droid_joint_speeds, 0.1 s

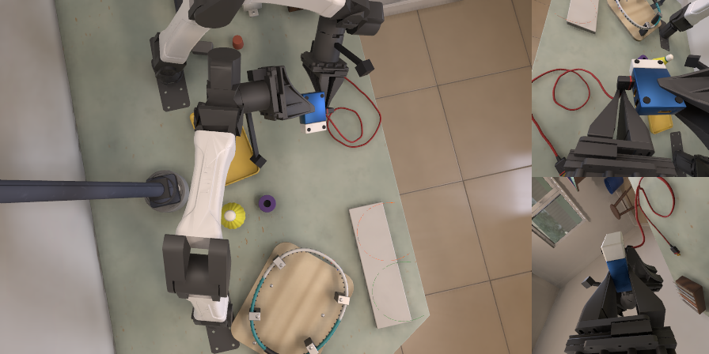R joints 73 25 87 22 151 -26, 347 86 185, 94 7 -33, -33 38 -86, 24. L joints 8 30 83 84 41 91, 392 94 149, -29 -72 -63, -95 12 29, 5. Camera 214 -108 976, 3 10 -100, 98 -21 1

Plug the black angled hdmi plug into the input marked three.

[0.02, 0.00, 0.00, 0.00, 0.01, -0.04, 0.82, -0.01, 0.00, 0.00, 0.13, 0.00, 0.16, 1.00]
